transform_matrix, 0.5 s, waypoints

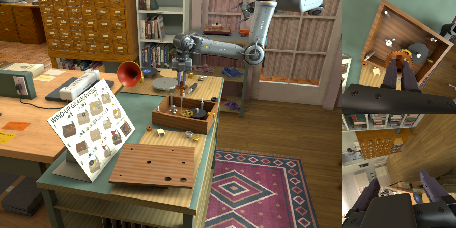R 505 -259 391, 88 -2 -47, -47 -7 -88, 94. L 265 579 212, 0 0 -100, -77 -64 0, 15. Base. Camera -640 1614 798, 60 -63 -49, -73 -69 -1
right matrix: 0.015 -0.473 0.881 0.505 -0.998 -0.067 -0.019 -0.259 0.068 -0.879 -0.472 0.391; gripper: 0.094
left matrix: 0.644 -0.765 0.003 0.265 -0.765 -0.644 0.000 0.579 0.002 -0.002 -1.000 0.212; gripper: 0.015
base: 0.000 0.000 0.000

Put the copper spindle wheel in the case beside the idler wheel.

right matrix: 0.014 -0.473 0.881 0.505 -0.998 -0.067 -0.019 -0.258 0.068 -0.879 -0.472 0.391
left matrix: 0.642 -0.767 0.003 0.266 -0.767 -0.642 0.000 0.577 0.002 -0.002 -1.000 0.147; gripper: 0.000
